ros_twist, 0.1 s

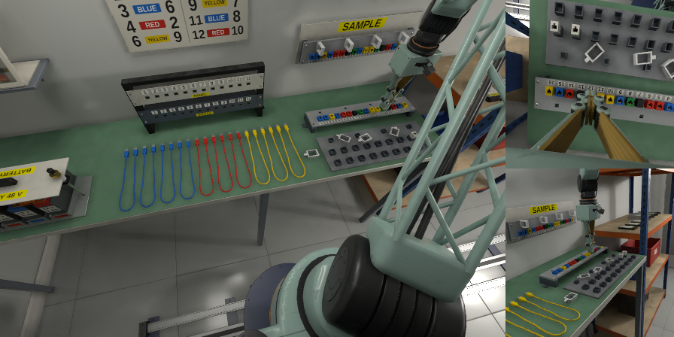R 666 -524 922, 0 0 -100, 0 100 0, 0. Base. Camera 46 196 1580, 53 -12 -84, -22 -98 0

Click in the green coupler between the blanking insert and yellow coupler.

twist: {linear: {x: 0.000, y: 0.000, z: 0.010}, angular: {x: 0.00, y: 0.00, z: 0.00}}
gripper: {position: 0.000}
cmd_vel: {linear: {x: 0.000, y: 0.000}, angular: {z: 0.00}}
